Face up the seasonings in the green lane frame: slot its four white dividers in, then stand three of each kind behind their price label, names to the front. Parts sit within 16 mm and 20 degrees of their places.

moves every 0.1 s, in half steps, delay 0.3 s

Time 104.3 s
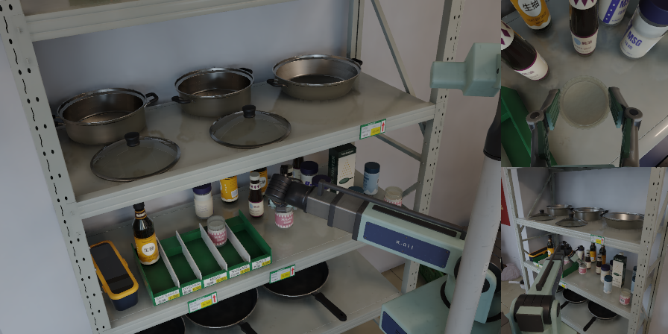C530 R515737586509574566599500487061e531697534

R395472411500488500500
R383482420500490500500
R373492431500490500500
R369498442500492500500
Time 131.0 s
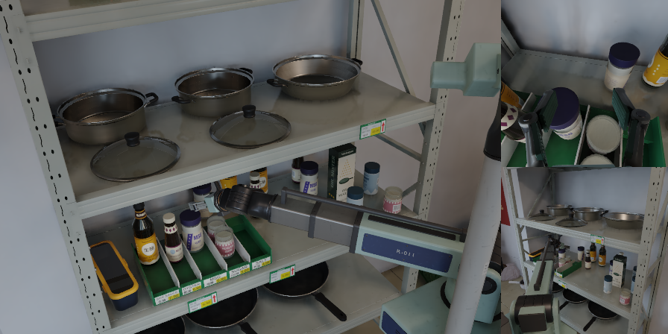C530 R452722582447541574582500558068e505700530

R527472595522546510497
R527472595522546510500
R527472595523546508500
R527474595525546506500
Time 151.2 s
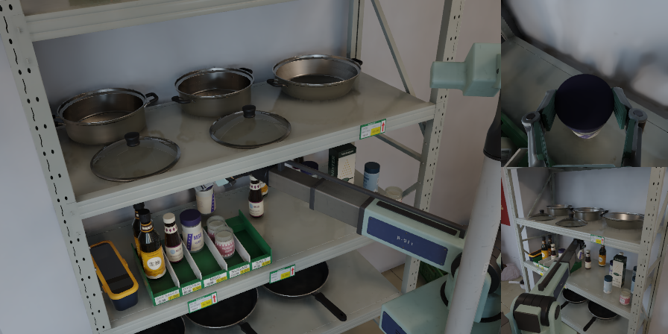C530 R447731620429553546554500584067e507701578

R553470462500536500500
R575466431502540501500
R591466406502540501500
R599468390501538503500
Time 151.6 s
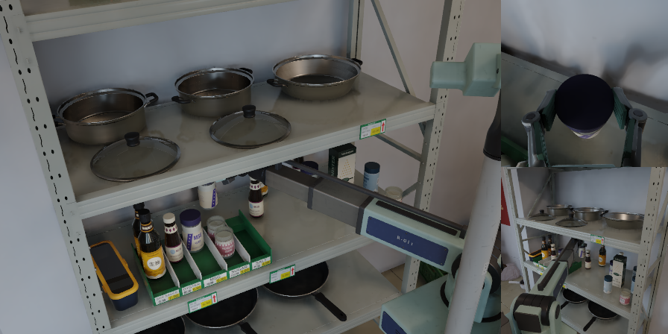C530 R450727621437554556566500575067e507698572

R602472382499532502500
R600476377499528502500
R597474374500526500500
R590474370500526500500
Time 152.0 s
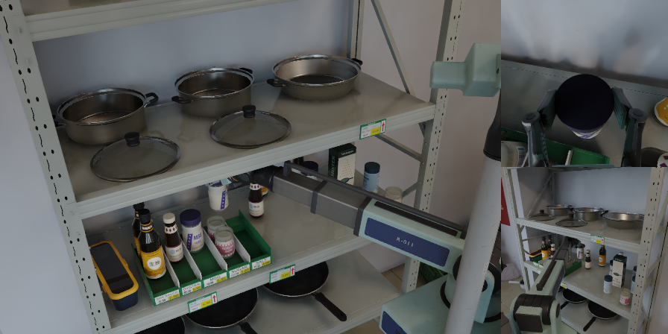C530 R463722607449553568580500560067e515694553

R577472364500528500500
R565466358500530500500
R541460355500532500500
R515454355500532500500
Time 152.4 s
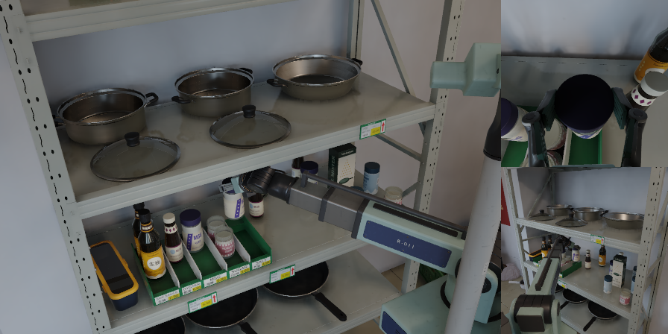C530 R478719588459553574587500549067e524691532

R476448363500532500500
R442446375500530500500
R410450392500530500500
R386462411500532500500
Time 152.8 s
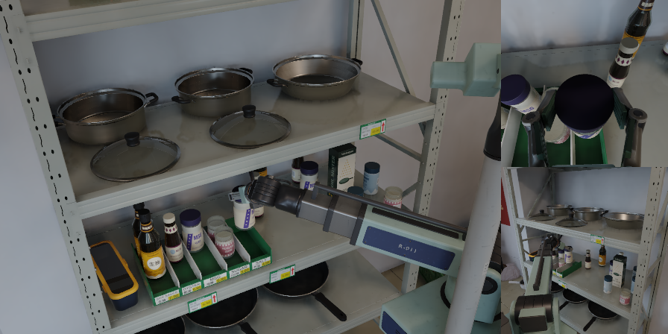C530 R484713567471553580594500534067e522686512

R375488439498534499500
R372518466498536499500
R382552498500536500500
R396574521500534500500
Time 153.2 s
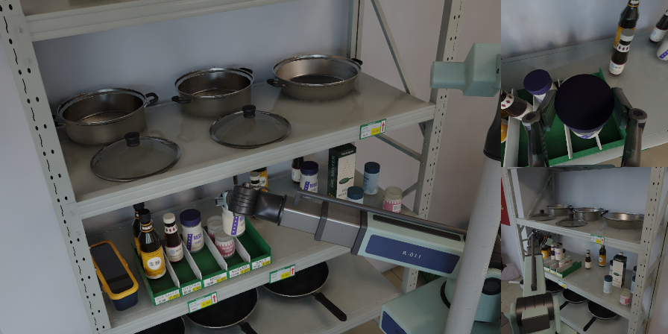C530 R472705551484553584598500518067e501680498

R421578535500528500500
R443568537500520500500
R468544527
R486524515500506500500
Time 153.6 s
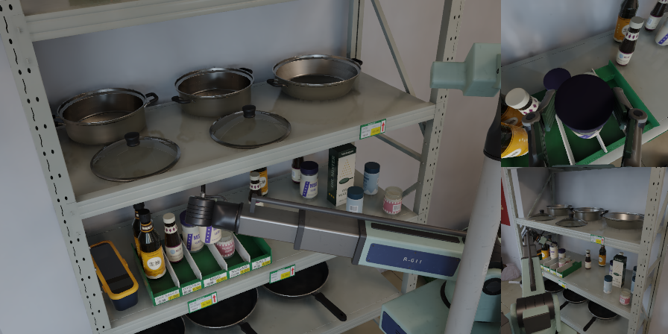C530 R454713550500553585600500499068e476687499

hold
hold
hold
R498518503
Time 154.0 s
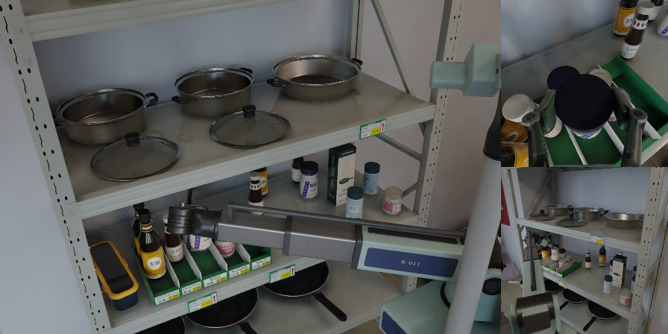C530 R448720554506553585600500492068e469692502

R497534505
R495552508
R495556508
R496554507
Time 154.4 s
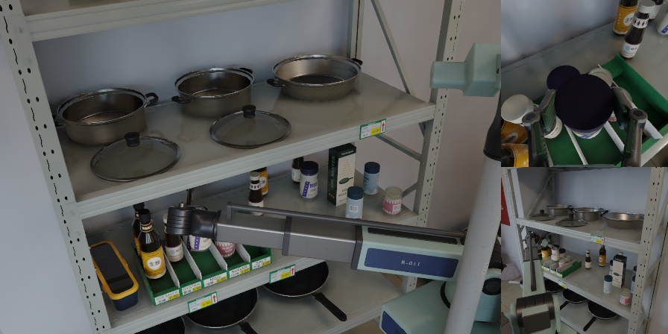C530 R448722555507553585600500492068e469694503

R497548505
R498542503
R498536503
R498528503
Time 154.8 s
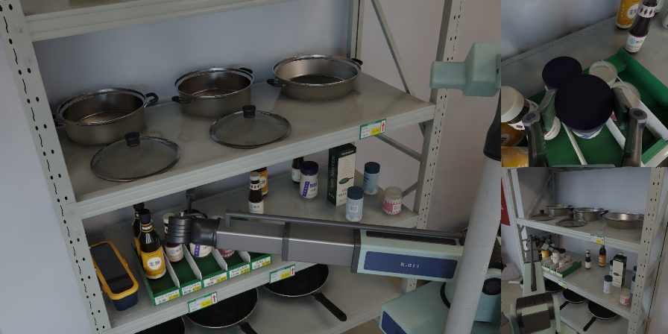C530 R447730556507553585600500492068e468701504

R499524502498500499500
R499516502
hold
hold
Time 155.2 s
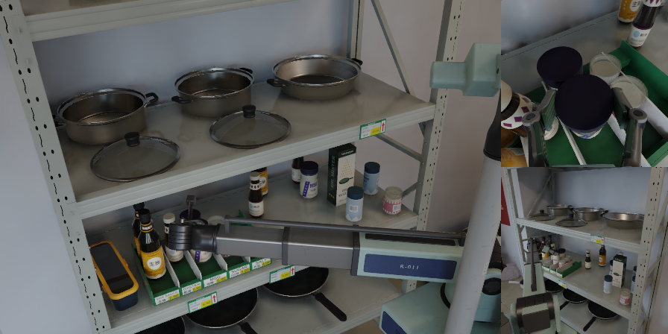C530 R447735556507553585600500492068e468706504

hold
R500502500500500500510
hold
hold
hold
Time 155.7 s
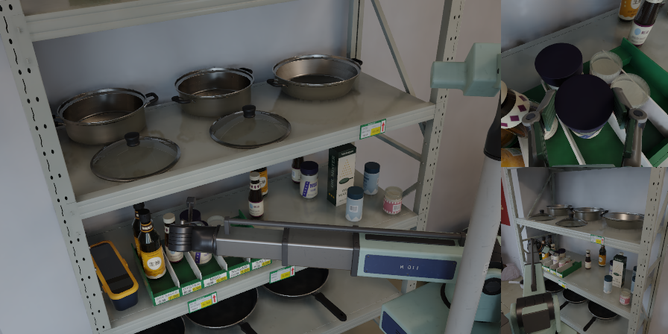C530 R447736556507553584600500492068e468706504

R500490493
R499476476
R498460456
R496446440
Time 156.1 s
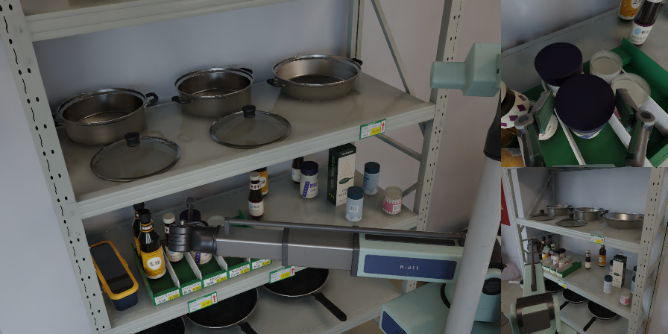C530 R447736556507553584600500492078e468706504

R508446446500502500500
R529456469500506500500
R564470500502512501500
R599486528503518499500
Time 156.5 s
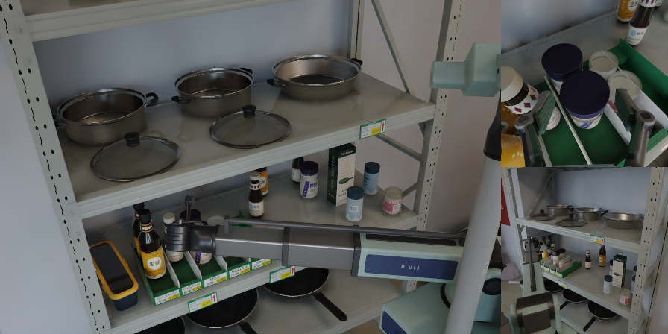C530 R447729548507553584600500492078e468701498

R625494547503524499500
R641502557503526499500
R648506562503528499500
R650510563503528499500
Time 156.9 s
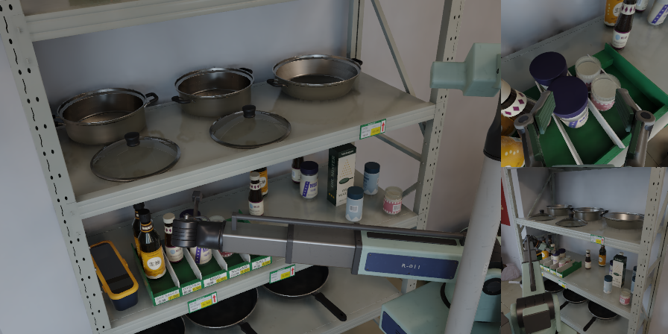C530 R461726552515552584599500483078e476698499

R650510563503528499500
R650512563503528499500
R651512561501528498500
R651512561501528498500
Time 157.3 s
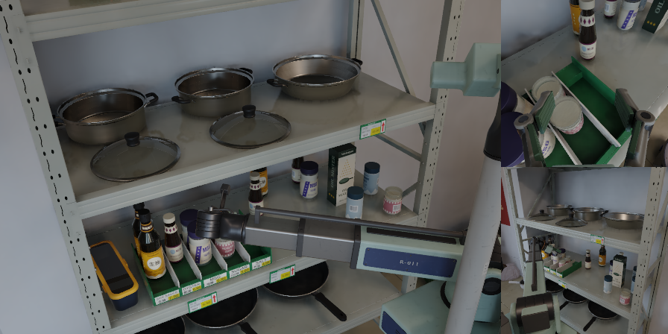C530 R484727561526551582595500469078e491699508

R651512561501528498500
R651512561503528499500
R651512561504528498500
R650510563504528498500
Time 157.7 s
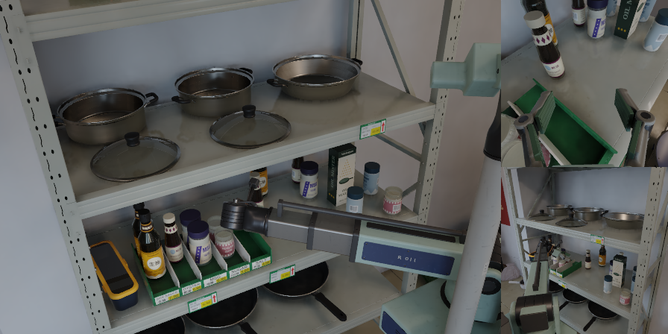C530 R507729571538551577590500456078e507701518

R650510563502528497500
R650510563501528498500
R651510561501528498500
R651510561503528499500
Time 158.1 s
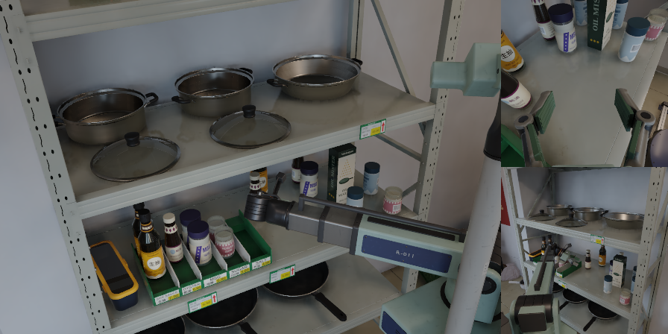C530 R529731580550549572582500443078e522704528

R649508560504528498500
R646508558502526497500
R630508553501524498500
R608508543501520498500
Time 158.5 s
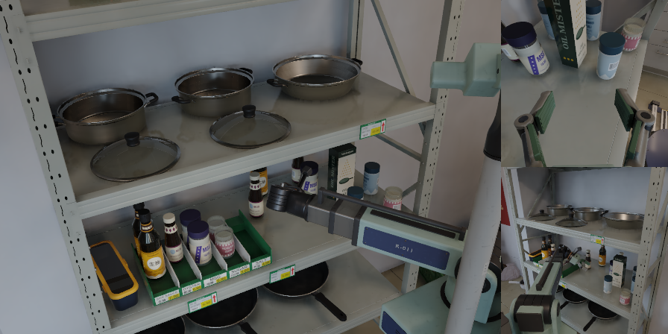C530 R549732589558548565574500433078e537706538

R577504532501514498500
R543502518
R521500508
hold
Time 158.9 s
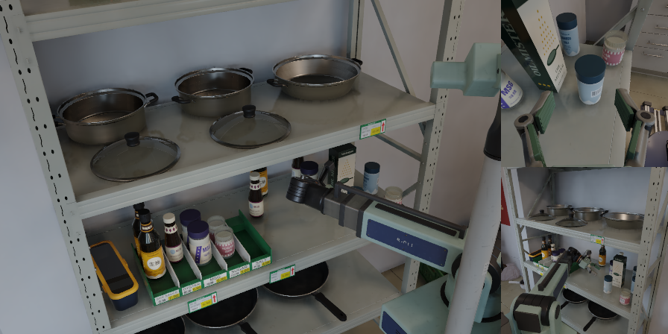C530 R567733596566547558566500425078e549707547

hold
hold
hold
R512510510
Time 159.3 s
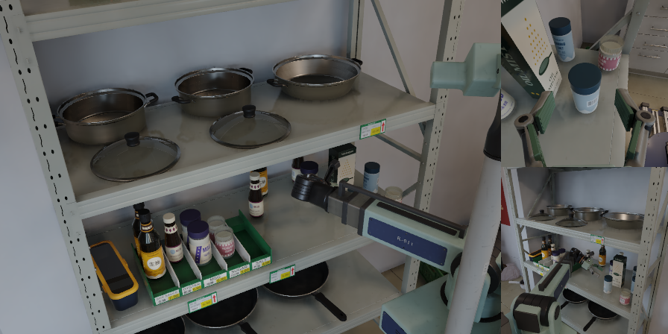C530 R570734597567547557565500424078e551707548

R526518522
R539526532
R544530535
R544530535
R539528532
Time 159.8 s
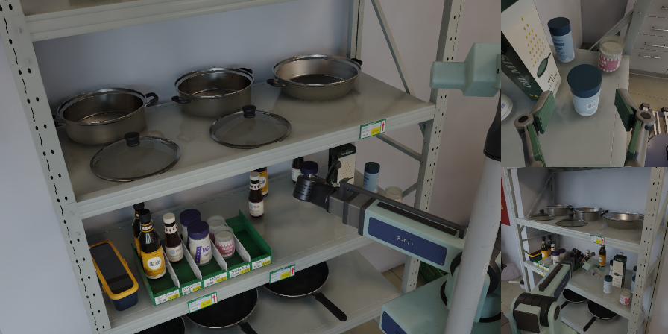C530 R573735599567547557565500424078e553709550

R532522528
R526518522500500500489
R519512515
R512508510
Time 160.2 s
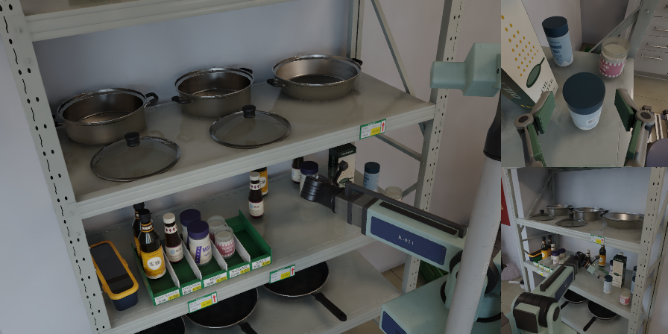C530 R579740604567547557565500424078e558712554

hold
hold
hold
R500500500500500500460
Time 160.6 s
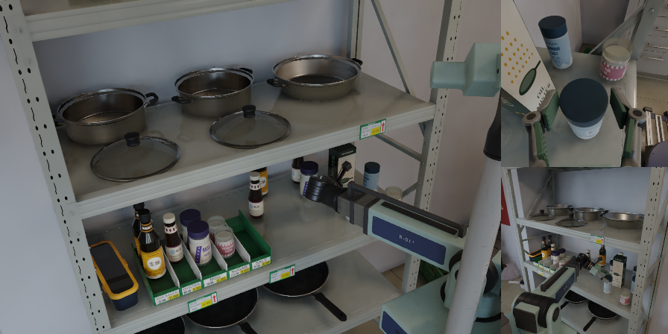C530 R582741606567547557565500424067e560714556

R500500500500500500460
R500500500500500500460
R500500500500500500490
R500500500500500500490
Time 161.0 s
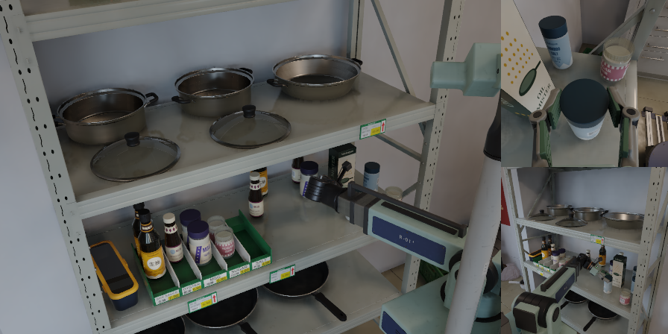C530 R582741607567547557565500424056e560714556

R500500500500500500490
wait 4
R500482500
R498466499
R489456498500492500500
R478460498500484500500
R462470497500472500500
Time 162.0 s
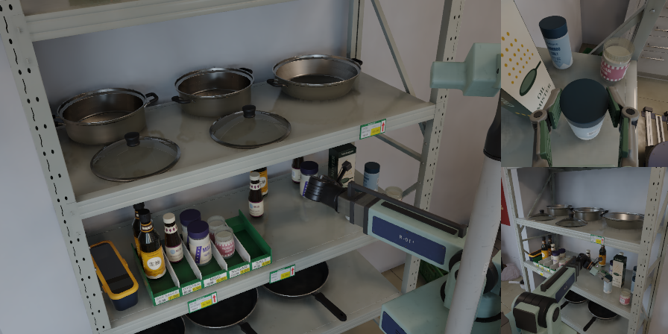C530 R581739607567547557565500424056e560712556

R446480496502462501500
R433486497502454501500
R426490497500450500500
R417490499500448500500
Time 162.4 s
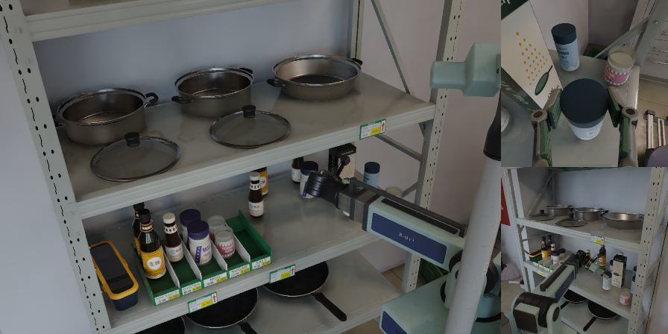C530 R576734606558547566575500434056e560708552

R415490500500448500500
R411490502500448500500
R408490503500446500500
R408490503502446501500
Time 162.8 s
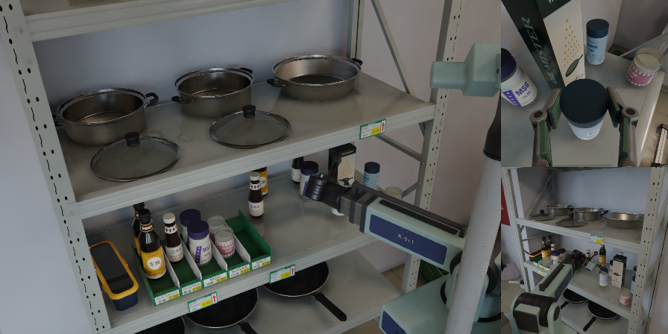C530 R563733606539547579590500456056e560707545

R408490503502446501500
R409490501502446501500
R410488499500446500500
R414490497500446500500
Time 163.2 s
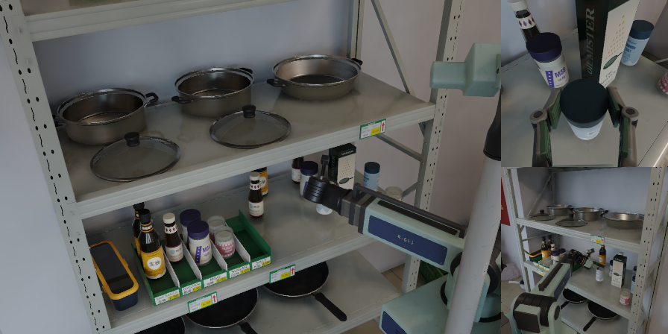C530 R551732607518547586598500479056e560706541

R417488497500448500500
R421490494500448500500
R423488494500448500500
R425490490500446500500
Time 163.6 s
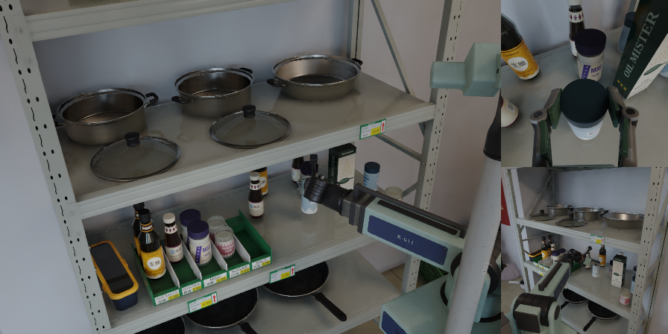C530 R536730606491547588599500510056e560705540

R429488488502446501500
R434490484502446501500
R438490482502446501500
R445490479502446501500
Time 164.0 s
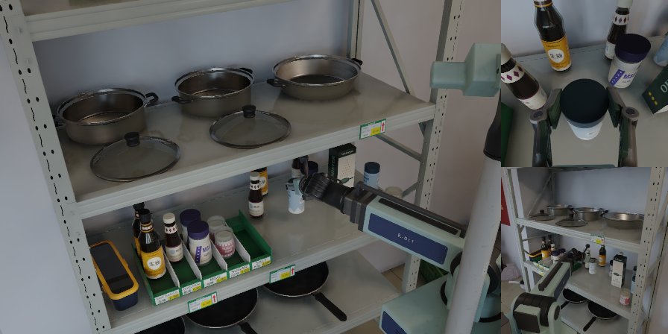C530 R526729605470548583594500534056e562704542

R447490475500448500500
R452492471500448500500
R456492469500448500500
R459492467502446501500
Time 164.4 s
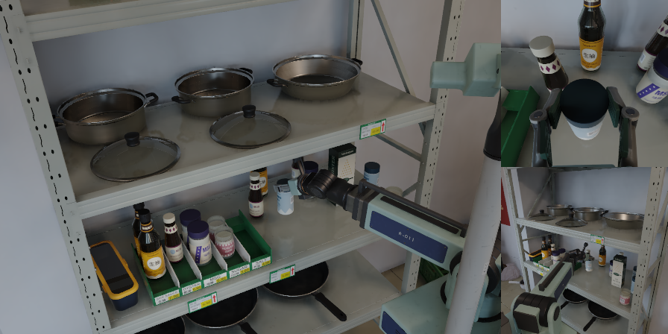C530 R517728602449547572581500558056e565703544

R461490465502446501500
R461488465501446503500
R458488466499446502500
R456486465499446502500
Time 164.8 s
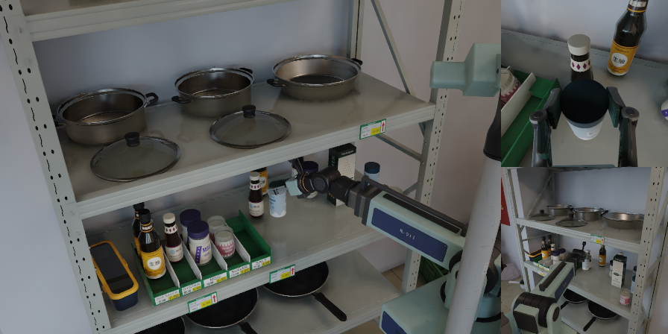C530 R511727598431547555563500578056e567702548

R453484465500446500500
R451482466502446501500
R448482469502446501500
R447480471500446500500
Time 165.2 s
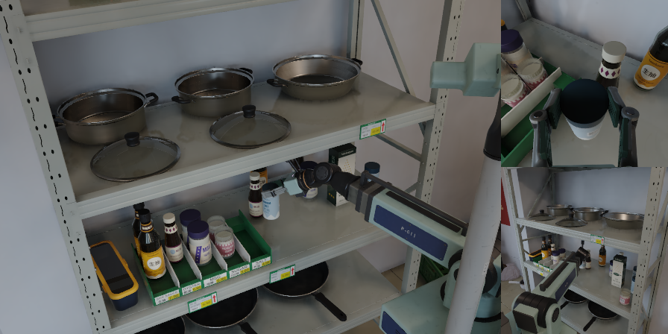C530 R504725592419547534539500592056e567701554

R445480472500446500500
R445482472500446500500
R445484474499446502500
R447490475499446502500
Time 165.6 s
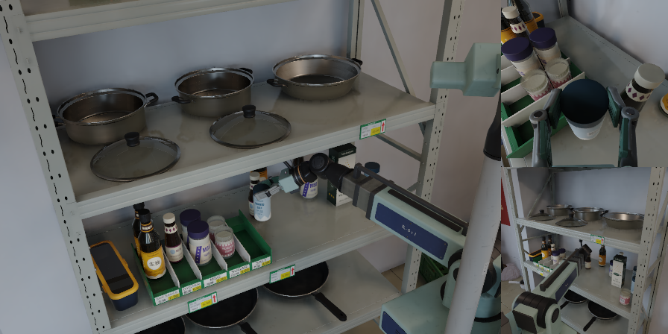C530 R496723588412547511512500599056e562698563

R450494478499446502500
R452500479500448500500
R455506481500452500500
R460510484500456500500
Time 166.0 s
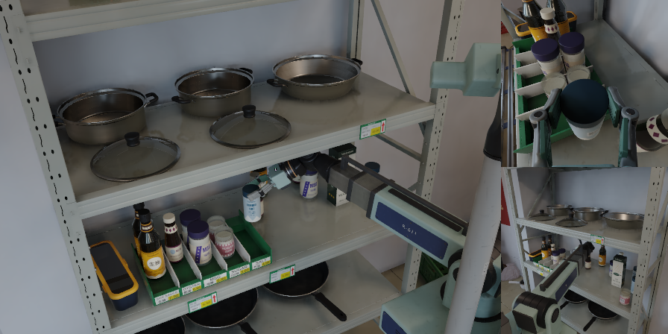C530 R488721584413547486484500599056e554697573

R466512486500460500500
R473512490500466500500
R479510492500472500500
R486508496
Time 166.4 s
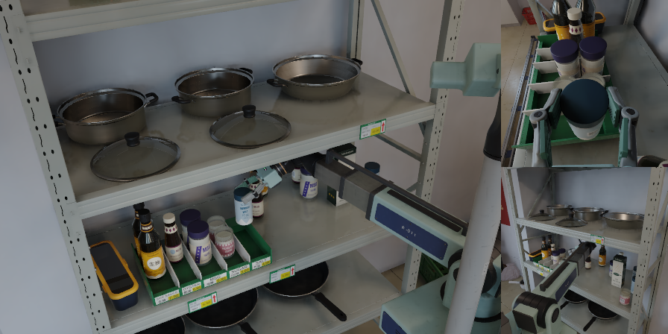C530 R481723581420547463459500591056e544698582

R492504497500490500500
hold
hold
hold
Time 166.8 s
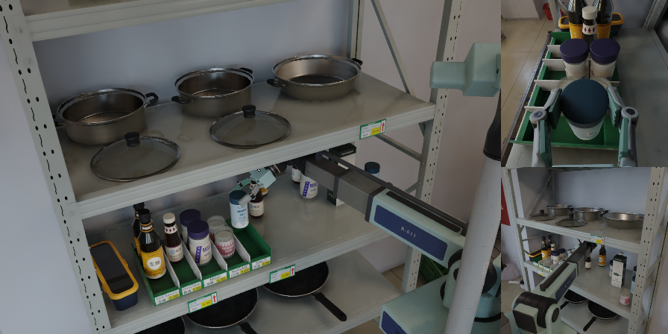C530 R479724580424547456450500587056e539699587

R500518504
R500536507
R498552511
R498556511
R498552511
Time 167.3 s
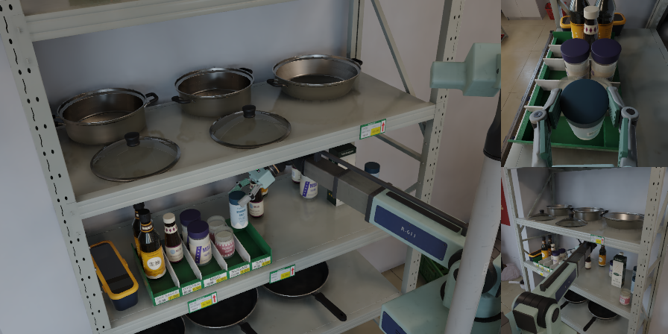C530 R478725580424547455449500586056e538701587

R497548508
R498542506
R500536504
R501530503
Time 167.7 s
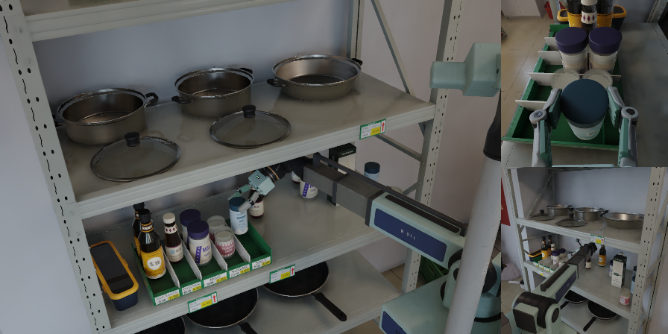C530 R478733582424547455449500586056e538708589

R501524503
hold
hold
R500502500
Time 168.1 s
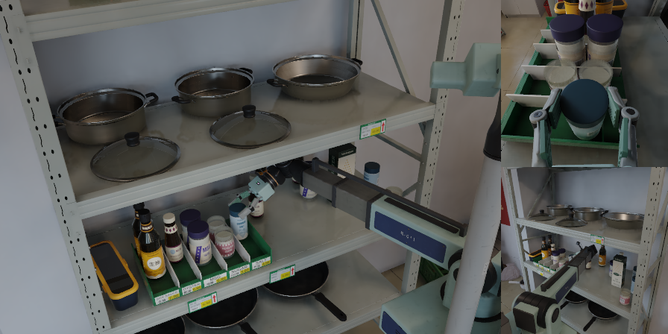C530 R478739583424547455450500586056e538712589

hold
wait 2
R500502500500500500510
hold
hold
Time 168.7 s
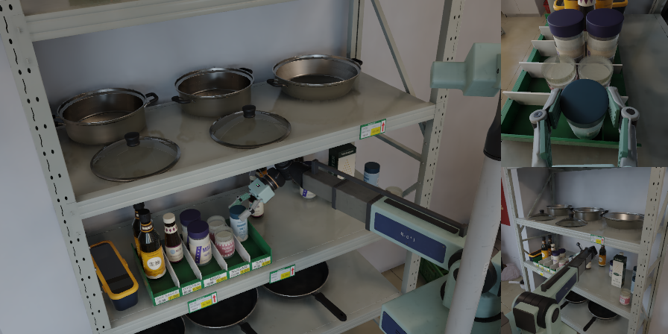C530 R478740583424547455450500586056e538713589

R500500500
R502498501
R515486507
R528474516
R545456526
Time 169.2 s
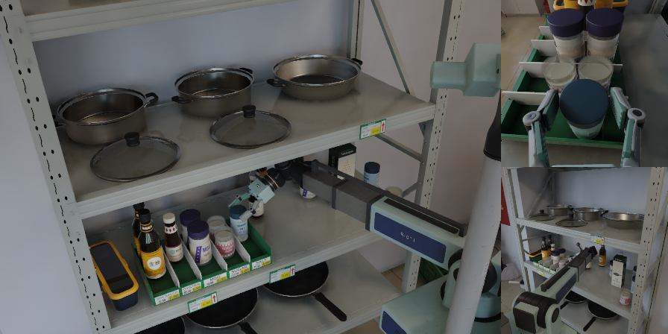C530 R478740583424547455450500586066e538713589

R553444532
R541436529499504502500
R523430524498510503500
R497424527496518507500
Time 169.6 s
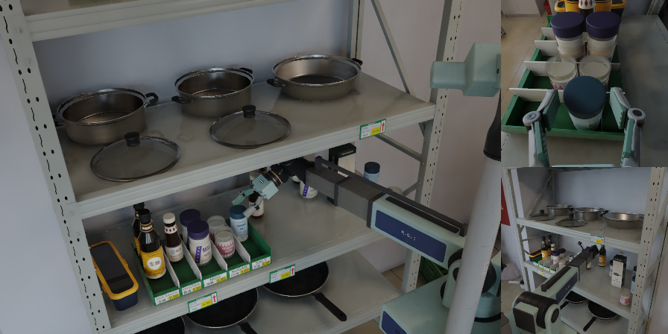C530 R484734587424547456450500586066e542709592

R483422541496524509506
R482432572495530511500
R491446599495534511510
R511464612496538509500
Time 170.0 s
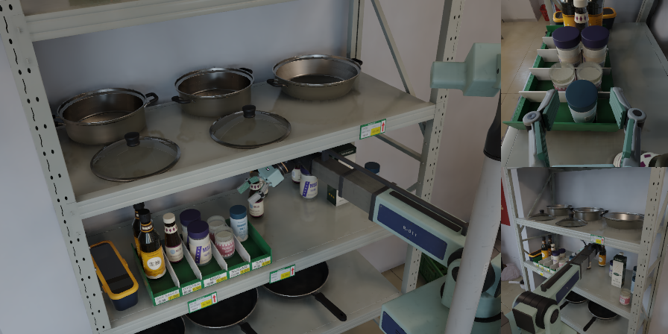C530 R485723591419544462457500590066e546700593

R534480610497542508505
R563494595501544503500
R584504577500546500504
R595514563500548496500
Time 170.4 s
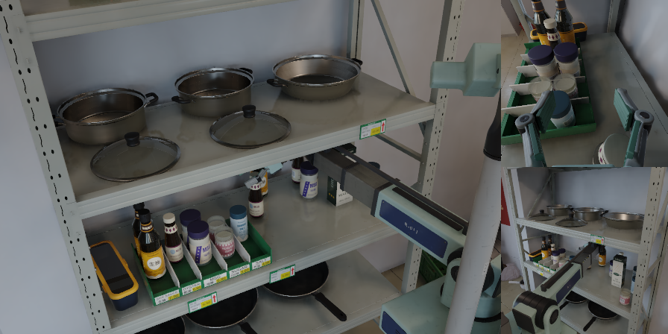C530 R486717607411539478476500597081e550697599

R593520555502548494500
R583524553500550493500
R566526552500548493500
R550526556500548493500
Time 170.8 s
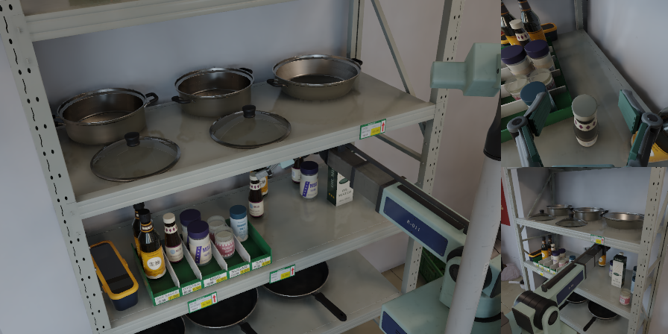C530 R498719616409541497497500600086e563698597

R533526559500546493500
R519526567499548494500
R507526574499548494500
R502524575498548496500
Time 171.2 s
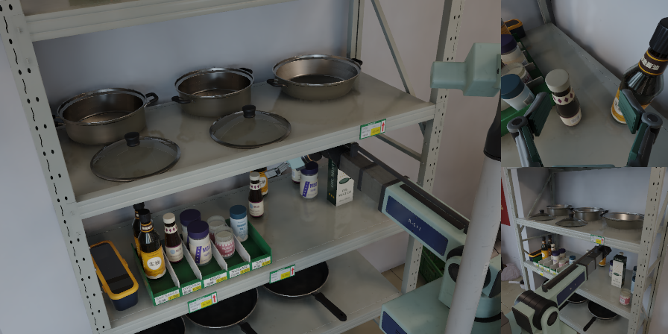C530 R507723625412544519522500598086e569700592

R497522572499544497500
R496516562499538497500
R498512548501530498500
R497506531501520498500
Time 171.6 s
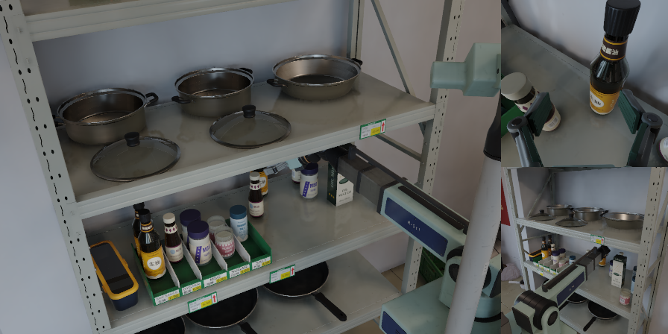C530 R508727637422546541547501588086e566702592

R499504516
hold
R501500503500502500500
hold
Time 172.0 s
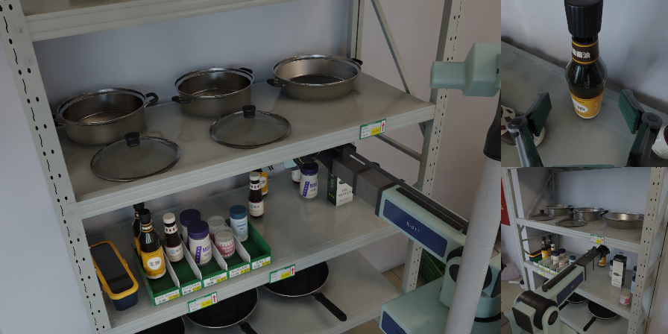C530 R507728642427547549556500583086e562703593

hold
R487510509
R475520517
R461528525
R456532529
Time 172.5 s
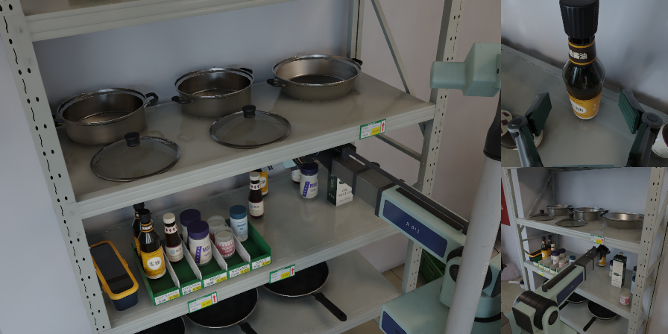C530 R507728642427547550557500582086e562703593

R457530527
R459528526
R467522522
R474516519500500500490
